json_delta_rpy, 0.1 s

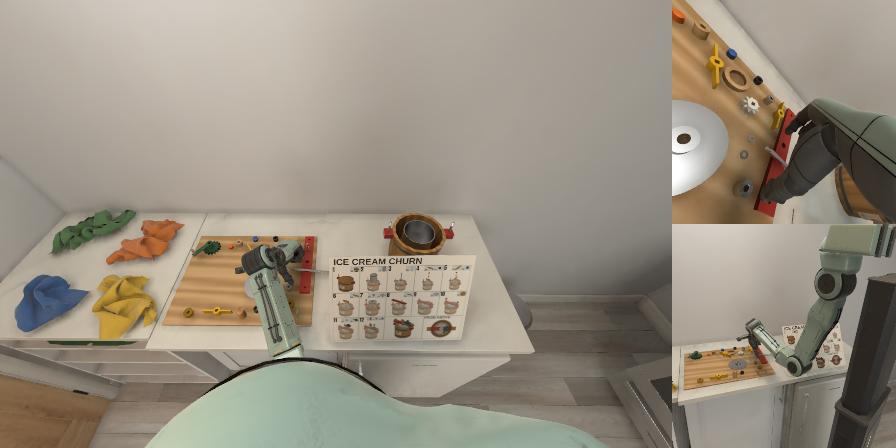R 617 -110 73, -11 -23 -97, 86 -51 2, 65, tips 20 -2 149, 20 113 150, 8 52 89, -13 49 80. Base. Head -25 49. Camera 101 -34 872, 60 -28 -75, -43 -90 0

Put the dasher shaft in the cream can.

{"arm": {"position": {"x": 1.0, "y": 0.2, "z": -0.9}, "rotation": {"roll": -1.0, "pitch": 0.5, "yaw": 0.0}, "grip": 0.46, "thumb": {"thumb_x": 0.0, "thumb_y": 3.3, "thumb_z": 0.0}, "index": {"index_x": 0.0, "index_y": -3.2, "index_z": 0.0}}}
